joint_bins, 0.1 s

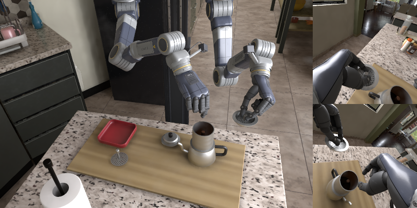R joints -9 76 -45 56 40 -72 13, 632 130 231, 9 8 -99, 81 58 12, 11, tips 15 28 125, 15 64 126, 6 44 74, -10 40 66, -21 39 60. L joints 13 40 8 95 17 -83 39, 626 278 217, 44 -56 -70, -79 -62 0, 1, tips 15 -35 124, 16 -57 125, 7 -45 63, -10 -43 56, -22 -42 51. Torso joints 672. Base. Camera 1300 111 795, -77 -14 -62, -13 99 -6

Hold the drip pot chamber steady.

123 129 128 119 128 129 128 29 128 128 128 128 128 128 128 128 128 128 128 128 128 128 128 128 128 128 128 128 128 128 0 128 128 128 128 128 128 128 128 128 128 128 128 128 128 128 128 128 128 128
